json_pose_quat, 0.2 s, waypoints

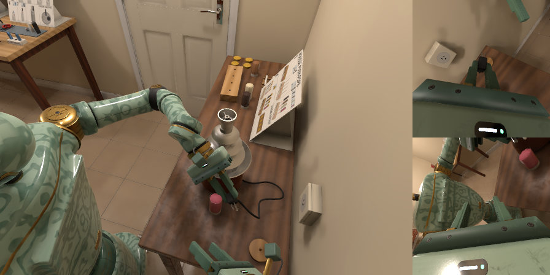R 498 -134 252, -51 75 -42, 71 10 -70, 52. L 578 -4 239, 49 -64 -59, -81 -8 -59, 17. Base. Camera 483 -287 792, 8 67 -74, 99 -11 0
{"right": {"position": [0.498, -0.134, 0.252], "rotation": [0.539, -0.672, -0.507, -0.024], "gripper": 0.052}, "left": {"position": [0.578, -0.004, 0.239], "rotation": [0.023, 0.579, -0.678, 0.452], "gripper": 0.017}, "base": [0.000, 0.000, 0.000]}

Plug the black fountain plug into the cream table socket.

{"right": {"position": [0.472, -0.150, 0.255], "rotation": [0.538, -0.671, -0.509, -0.025]}, "left": {"position": [0.608, -0.003, 0.243], "rotation": [0.036, 0.665, -0.588, 0.460], "gripper": 0.000}}
